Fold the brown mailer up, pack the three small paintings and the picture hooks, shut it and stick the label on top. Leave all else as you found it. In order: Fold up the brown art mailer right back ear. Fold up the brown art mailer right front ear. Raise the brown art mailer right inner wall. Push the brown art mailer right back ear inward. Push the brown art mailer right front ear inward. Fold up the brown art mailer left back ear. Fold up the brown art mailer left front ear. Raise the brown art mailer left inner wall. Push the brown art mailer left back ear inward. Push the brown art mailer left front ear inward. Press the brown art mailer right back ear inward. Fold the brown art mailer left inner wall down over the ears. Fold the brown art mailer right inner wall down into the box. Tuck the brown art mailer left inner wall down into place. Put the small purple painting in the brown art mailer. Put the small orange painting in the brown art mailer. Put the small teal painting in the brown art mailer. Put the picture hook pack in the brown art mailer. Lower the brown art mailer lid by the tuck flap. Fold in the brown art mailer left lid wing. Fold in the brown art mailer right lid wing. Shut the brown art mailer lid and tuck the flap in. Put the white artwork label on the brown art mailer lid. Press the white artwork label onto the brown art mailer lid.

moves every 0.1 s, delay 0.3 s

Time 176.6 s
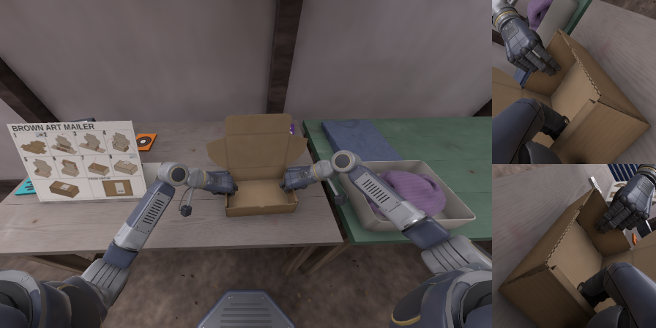C548 R541643347492595530401495491005t515535624i524554625m506555625r490543556l478542551e608598272 L481642342509594532401511496003t516463623i523444624m508444623r490457556l478458551e415622266 E500548

L503502499499496512500
L501500499499499502500t502475489i498508497
L499500498500503491500
L498499498501505485500
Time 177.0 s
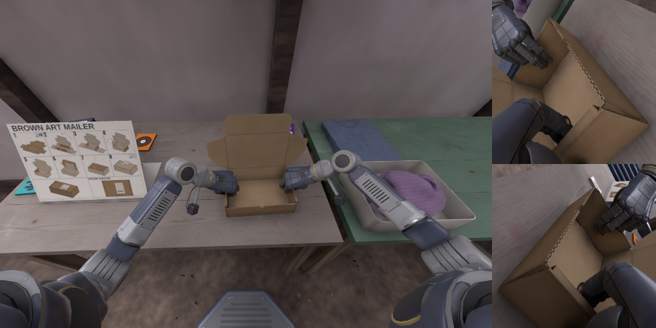C548 R541643347492595530401495491005t515535624i524554625m506555625r490543556l478542551e608598271 L481642342494595531400496491003t515464623i524445624m508445622r490457556l478458551e414619271 E500548

L498499498501506483500
L498499499502506482500
L498499500502506482500
L498499500502505484500m497513492
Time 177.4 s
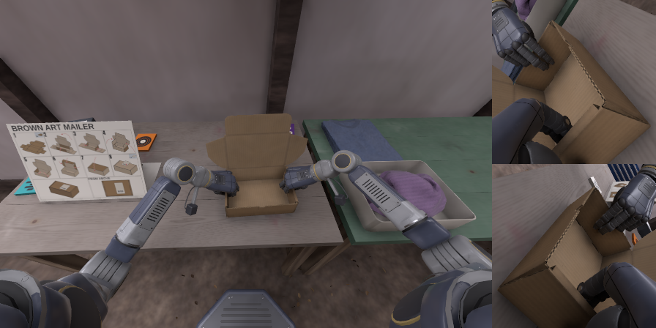C548 R541643347492595530401495491005t515535624i524554625m506555625r490543556l478542551e608598271 L481642342502595530400504493004t516464623i524445624m508445623r490457556l478458551e415620268 E500548

L499499500501504488500
L501499500500500499500e496498502
L503500500499497511500t502477490
L504501499499495516500
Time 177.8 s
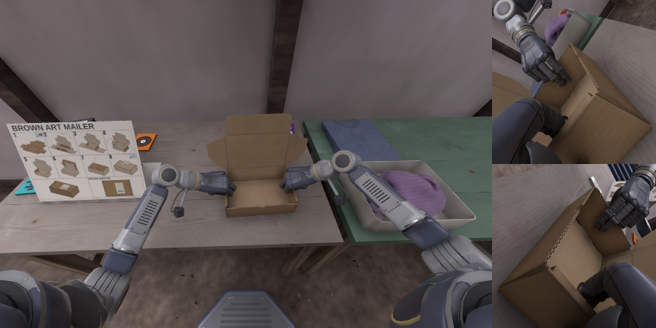C548 R541643347493595530401495491005t515535624i524554625m506555625r490543556l478542551e608598271 L481642342528591532404529502004t516463623i524444625m507444624r490457556l478458551e417624261 E500548

L504503500499494517500
L504505500498494517500
L504507500498495516500
L503509500499496513500
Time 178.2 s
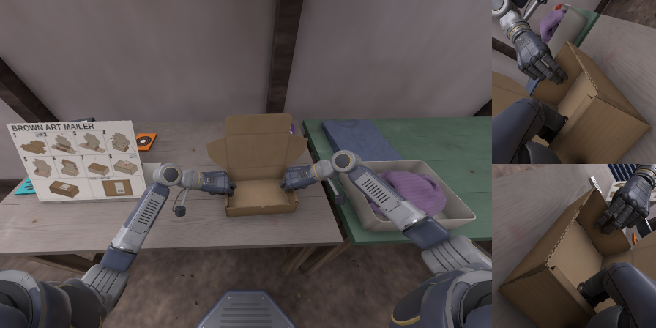C548 R541643347493595530401495491005t515535624i524554625m506555625r490543556l478542551e608598271 L481642342522592532403523500004t515463623i524444625m503444623r490457556l478458551e415622263 E500548

L501511500499497509500
L500513500499498505500
L499513500t505473488i498509496m502507498
L499510500499500499500
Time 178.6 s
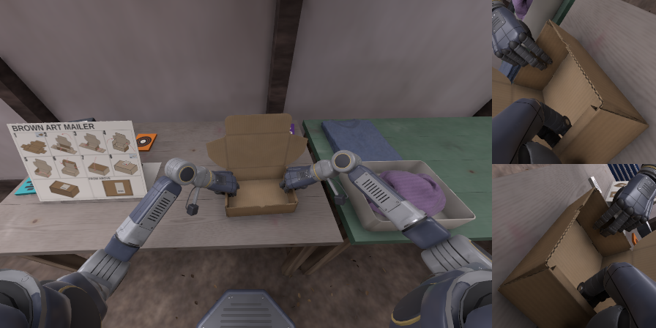C548 R541643348492595530401495491005t515535624i524554625m506555625r490543556l478542551e608598272 L481642342496595531400498492003t514464623i523446624m503446621r490457556l478458551e414619271 E500548

L498506500499501497500
L498503500499502495500
L498501500499503493500
L499501500
